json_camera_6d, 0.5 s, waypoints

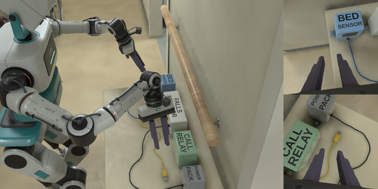R 77 189 1211, 18 93 32, -92 27 -29, 32. L 2 -138 1582, 46 65 60, 10 63 -77, 32. Base. Camera 1026, -4 -77 -64
{"right": {"position": [0.077, 0.189, 1.211], "rotation": [0.355, 0.244, -0.902, -0.918, 0.273, -0.287], "gripper": 0.032}, "left": {"position": [0.002, -0.138, 1.582], "rotation": [0.883, -0.413, -0.225, 0.101, 0.633, -0.768], "gripper": 0.032}, "base": [0.000, 0.000, 0.000]}

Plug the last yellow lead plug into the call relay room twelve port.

{"right": {"position": [0.082, 0.243, 1.204], "rotation": [0.073, 0.236, -0.969, -0.994, 0.097, -0.051], "gripper": 0.032}, "left": {"position": [0.002, -0.138, 1.582], "rotation": [0.883, -0.413, -0.225, 0.101, 0.633, -0.767], "gripper": 0.032}, "base": [0.000, 0.000, 0.000]}
